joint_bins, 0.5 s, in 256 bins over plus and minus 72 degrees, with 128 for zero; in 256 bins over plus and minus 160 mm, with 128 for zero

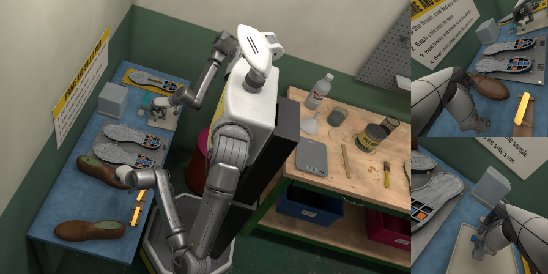R joints 15 65 -84 122 -18 -63 107, 379 -296 28, 0 0 -100, 99 -12 0, 4, tips 17 36 122, 19 66 124, 7 47 80, -11 43 72. L joints -3 44 -44 135 17 -63 20, 393 172 103, -1 0 -100, -77 64 1, 45, tips 12 -9 132, 16 -93 134, 7 -47 80, -11 -43 71. Torso joints 890. Base. Camera 231 931 1439, -6 -64 -76, -95 -18 24

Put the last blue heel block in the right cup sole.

128 126 128 119 125 138 127 10 128 128 128 128 128 128 128 128 128 128 128 128 128 128 128 128 128 128 128 110 128 128 128 128 128 128 128 128 128 128 128 128 128 128 128 128
